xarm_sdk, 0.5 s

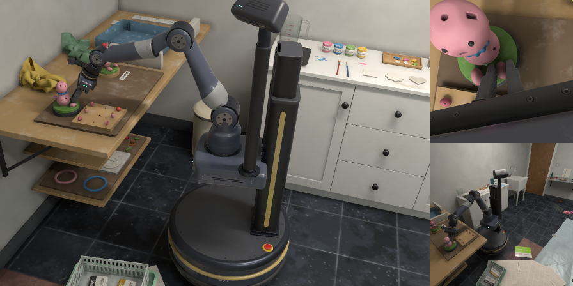R 685 25 58, 52 9 -85, 25 -97 5, 18. Base. Camera -21 1722 1095, 6 -82 -57, -99 -10 5
arm.set_servo_cartesian([685.2, 24.9, 58.4, 176.6, -32.0, 16.0])
arm.set_gripper_position(136)
base.move(0.0, 0.0, 0.0)

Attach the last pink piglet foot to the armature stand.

arm.set_servo_cartesian([683.8, 24.4, 62.4, 176.6, -31.9, 16.0])
arm.set_gripper_position(252)
